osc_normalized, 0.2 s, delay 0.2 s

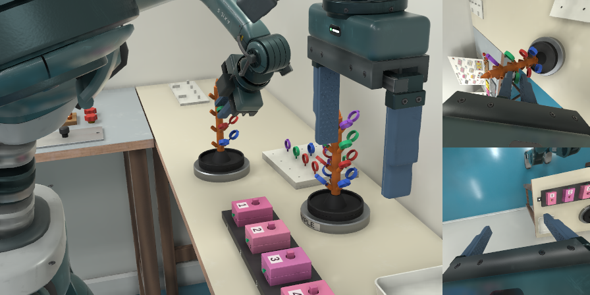R 315 -362 324, 0 0 -100, 0 100 0, 110. L 380 314 155, -23 72 -66, -3 -68 -73, 17. Base. Camera 88 -767 515, 24 90 -37, 96 -27 -5

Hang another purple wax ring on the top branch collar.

[0.000, 0.000, 0.000, 0.000, 0.000, 0.000, -1.00, 0.007, -0.106, 0.107, -0.016, -0.033, 0.027, 0.64, 0.000, 0.000, 0.000]
